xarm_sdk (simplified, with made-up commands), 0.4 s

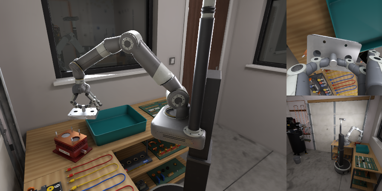R 667 98 282, -1 0 -100, -82 -57 1, 16, tips 0 -24 158, 30 108 170, 0 15 162, -30 94 176. Base. Camera -109 867 753, 37 -86 -35, -92 -40 0
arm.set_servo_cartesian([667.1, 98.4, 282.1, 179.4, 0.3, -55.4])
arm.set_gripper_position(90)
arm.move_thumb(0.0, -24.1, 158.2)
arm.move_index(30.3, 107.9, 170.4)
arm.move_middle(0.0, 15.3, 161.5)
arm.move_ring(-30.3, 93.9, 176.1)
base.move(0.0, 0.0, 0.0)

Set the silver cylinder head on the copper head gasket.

arm.set_servo_cartesian([685.2, 184.1, 300.3, 179.8, 0.2, -72.6])
arm.set_gripper_position(8)
arm.move_thumb(0.0, -1.5, 143.7)
arm.move_index(30.3, 107.9, 169.6)
arm.move_middle(0.0, -20.8, 131.5)
arm.move_ring(-30.3, 94.0, 176.0)
base.move(0.1, 0.0, 0.0)
